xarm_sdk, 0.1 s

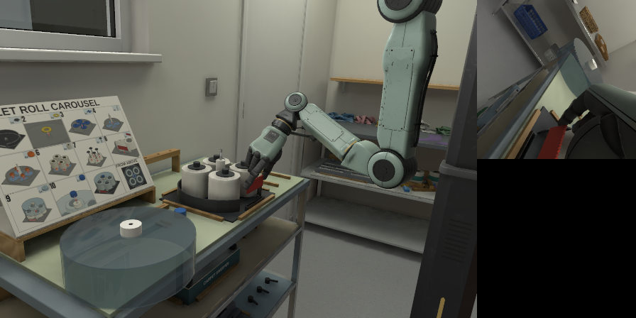R 423 68 976, 34 3 -94, -6 100 1, 64, tips 19 0 149, 19 113 150, 8 53 76, -14 51 67. Base. Camera -119 988 1342, 53 -80 -27, -82 -56 5
arm.set_servo_cartesian([423.4, 68.5, 975.7, 179.6, 20.1, -176.6])
arm.set_gripper_position(474)
arm.move_thumb(18.9, -0.4, 149.1)
arm.move_index(19.4, 112.6, 150.1)
arm.move_middle(8.1, 53.4, 75.9)
arm.move_ring(-14.2, 51.4, 67.2)
base.move(0.0, 0.0, 0.0)

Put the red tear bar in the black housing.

arm.set_servo_cartesian([422.2, 63.3, 944.6, 180.1, 20.0, -176.6])
arm.set_gripper_position(363)
arm.move_thumb(19.2, 19.0, 149.9)
arm.move_index(20.3, 93.9, 151.2)
arm.move_ring(-14.3, 51.4, 67.2)
base.move(0.2, 0.0, 0.0)
